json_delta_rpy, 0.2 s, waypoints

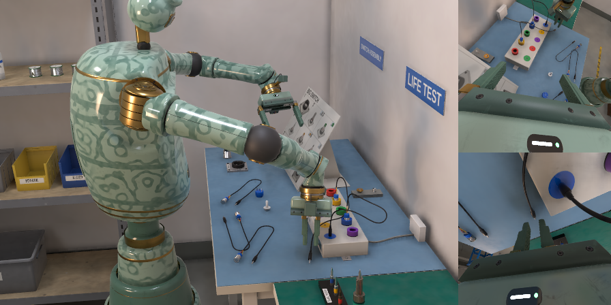R 479 -220 57, -8 -28 -96, 96 -28 0, 19. L 479 237 249, 20 -75 -63, -97 -26 0, 110. Base. Camera 182 -1699 898, 5 93 -35, 100 -7 -4

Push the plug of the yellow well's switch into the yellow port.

{"right": {"position": {"x": 0.1, "y": -0.5, "z": -15.2}, "rotation": {"roll": -0.1, "pitch": 0.0, "yaw": 0.0}, "grip": 0.15}, "left": {"position": {"x": 0.0, "y": 0.1, "z": -0.1}}}
